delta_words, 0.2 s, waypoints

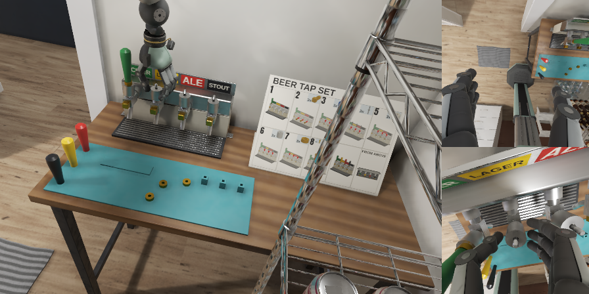R -141 489 796, 0 100 0, 94 0 -33, 42, tips 0 -31 145, 23 28 146, 0 29 147, -23 28 146. L -573 128 760, 0 100 0, 98 0 -17, 126, tips 0 76 145, 23 -74 147, 0 -74 147, -23 -74 147. Base. Camera 671, 8 66 75, 99 -12 0

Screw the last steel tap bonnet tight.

R near 1 ccw 5 close 1t500500500i500500500m500500500r500500500 L right 0 B500500500
